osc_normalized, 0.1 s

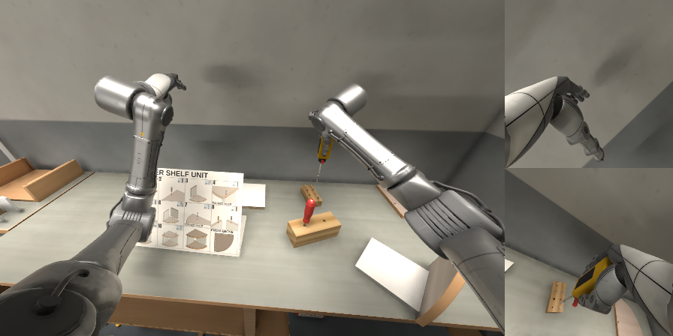R 807 -19 301, 3 -2 -100, 100 8 3, 35, tips 14 23 133, 26 74 135, 7 74 135, -11 71 131. L 643 498 471, 69 32 -65, -68 -2 -73, 104, tips 9 10 133, 25 -112 135, 6 -113 135, -11 -113 131. Base. Head 20 33. Camera 141 33 610, 79 29 -55, 34 -94 0

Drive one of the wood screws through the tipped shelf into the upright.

[0.001, 0.003, -0.001, 0.000, 0.000, 0.000, 0.60, 0.000, 0.000, 0.000, 0.000, 0.000, 0.000, 0.000, 0.000, 0.000, 0.000, 0.000, 0.000, 0.001, 0.004, -0.002, 0.000, 0.000, 0.000, -1.00, 0.000, 0.000, 0.000, 0.000, 0.000, 0.000, 0.000, 0.000, 0.000, 0.000, 0.000, 0.000, -0.018, -0.058, -0.008, 0.000, 0.000]
